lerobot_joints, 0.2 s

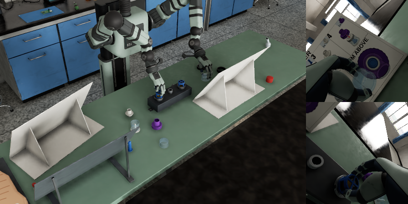R joints 134 9 48 124 56 14 24, 461 -87 96, -1 0 -100, 99 -13 -1, 31, tips 12 16 104, 20 59 106, 5 60 105, -8 36 47. L joints 142 27 5 127 -5 37 -35, 522 212 102, 32 -7 -95, -93 15 -32, 40, tips 12 -13 104, 20 -66 105, 5 -65 105, -9 -36 47. Torso joints 669. Base. Camera 1472 -967 1097, -60 50 -62, 64 77 0
{"right_j1.pos": 133.5, "right_j2.pos": 8.9, "right_j3.pos": 47.9, "right_j4.pos": 124.3, "right_j5.pos": 55.6, "right_j6.pos": 14.1, "right_j7.pos": 24.3, "right_grip.pos": 38, "right_thumb_x.pos": 12.0, "right_thumb_y.pos": 16.4, "right_thumb_z.pos": 104.5, "right_index_x.pos": 19.9, "right_index_y.pos": 59.4, "right_index_z.pos": 105.6, "right_middle_x.pos": 5.1, "right_middle_y.pos": 59.9, "right_middle_z.pos": 105.3, "right_ring_x.pos": -8.5, "right_ring_y.pos": 35.9, "right_ring_z.pos": 46.8, "left_j1.pos": 141.9, "left_j2.pos": 27.1, "left_j3.pos": 4.9, "left_j4.pos": 127.3, "left_j5.pos": -5.0, "left_j6.pos": 36.6, "left_j7.pos": -35.1, "left_grip.pos": 49, "left_thumb_x.pos": 12.4, "left_thumb_y.pos": -13.2, "left_thumb_z.pos": 104.4, "left_index_x.pos": 20.3, "left_index_y.pos": -66.0, "left_index_z.pos": 105.1, "left_middle_x.pos": 4.7, "left_middle_y.pos": -65.0, "left_middle_z.pos": 105.3, "left_ring_x.pos": -8.6, "left_ring_y.pos": -35.7, "left_ring_z.pos": 47.0, "t1.pos": 669.0, "forward.pos": 0.0, "left.pos": 0.0, "turn_left.pos": 0.0}

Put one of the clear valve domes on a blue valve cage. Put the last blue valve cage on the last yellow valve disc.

{"right_j1.pos": 133.3, "right_j2.pos": 8.8, "right_j3.pos": 47.8, "right_j4.pos": 124.2, "right_j5.pos": 55.5, "right_j6.pos": 14.3, "right_j7.pos": 24.3, "right_grip.pos": 20, "right_thumb_x.pos": 13.5, "right_thumb_y.pos": 31.2, "right_thumb_z.pos": 101.5, "right_index_x.pos": 18.9, "right_index_y.pos": 52.2, "right_index_z.pos": 104.1, "right_middle_x.pos": 5.1, "right_middle_y.pos": 52.4, "right_middle_z.pos": 103.2, "right_ring_x.pos": -8.4, "right_ring_y.pos": 35.6, "right_ring_z.pos": 47.6, "left_j1.pos": 141.9, "left_j2.pos": 27.1, "left_j3.pos": 4.9, "left_j4.pos": 127.2, "left_j5.pos": -5.0, "left_j6.pos": 36.6, "left_j7.pos": -35.2, "left_grip.pos": 31, "left_thumb_x.pos": 13.0, "left_thumb_y.pos": -23.8, "left_thumb_z.pos": 103.6, "left_index_x.pos": 19.9, "left_index_y.pos": -59.1, "left_index_z.pos": 104.4, "left_middle_x.pos": 4.7, "left_middle_y.pos": -61.0, "left_middle_z.pos": 104.0, "left_ring_x.pos": -8.5, "left_ring_y.pos": -35.8, "left_ring_z.pos": 46.9, "t1.pos": 669.0, "forward.pos": -0.2, "left.pos": 0.1, "turn_left.pos": 0.0}
